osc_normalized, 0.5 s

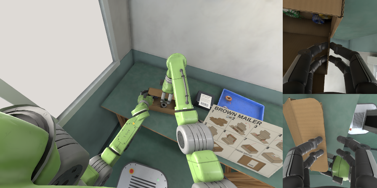R 524 -18 1001, -6 0 -100, -100 1 6, 33, tips 18 -24 146, 18 25 147, -18 24 147, -18 -24 146. L 589 104 917, 88 3 -47, -7 99 -8, 0, tips 18 5 146, 18 -9 147, -18 -11 147, -18 2 145. Base. Camera 104 20 1579, 57 16 -81, 26 -96 0

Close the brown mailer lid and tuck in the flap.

[-0.001, -0.316, 0.043, 0.000, 0.000, 0.000, 0.48, 0.000, 0.000, 0.000, 0.000, 0.000, 0.000, 0.000, 0.000, 0.000, 0.000, 0.000, 0.000, 0.000, 0.000, 0.000, 0.000, 0.000, 0.000, 1.00, 0.001, -0.078, -0.070, 0.000, 0.107, -0.103, 0.000, 0.106, -0.104, 0.000, -0.105, -0.097, 0.000, 0.000, 0.000]
